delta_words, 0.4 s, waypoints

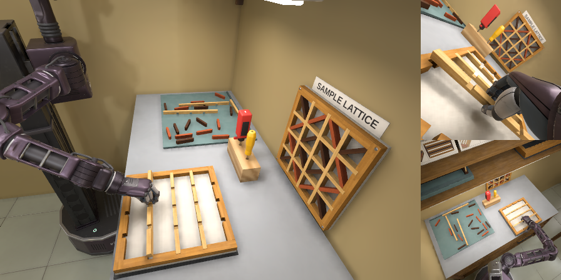R -161 567 415, 30 95 -4, 94 -29 20, 7, tips 12 28 104, 20 48 105, 5 48 105, -9 36 47, -18 36 43. Base. Camera 614, 3 61 79, 100 -5 0

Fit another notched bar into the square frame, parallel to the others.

R down 9 tipaway 0 close 7t501513496i498494498m500495498r500500500l501499500 B500500500
